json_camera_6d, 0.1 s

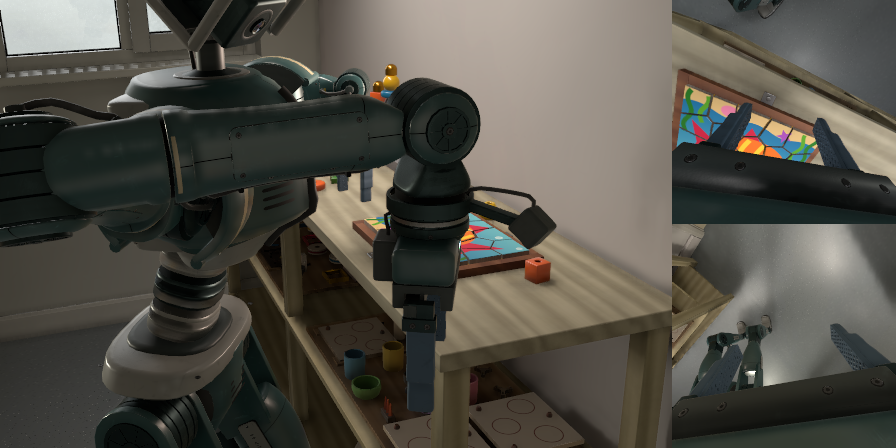R 80 117 675, 3 94 33, -21 33 -92, 110. L 36 -68 1564, 2 94 34, -51 -28 81, 77. Base. Camera 597, -3 -94 -33
{"right": {"position": [0.080, 0.117, 0.675], "rotation": [0.978, 0.041, -0.203, -0.205, 0.332, -0.921], "gripper": 0.110}, "left": {"position": [0.036, -0.068, 1.564], "rotation": [-0.858, 0.190, -0.478, -0.514, -0.279, 0.811], "gripper": 0.077}, "base": [0.000, 0.000, 0.000]}

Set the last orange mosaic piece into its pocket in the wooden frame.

{"done": true}
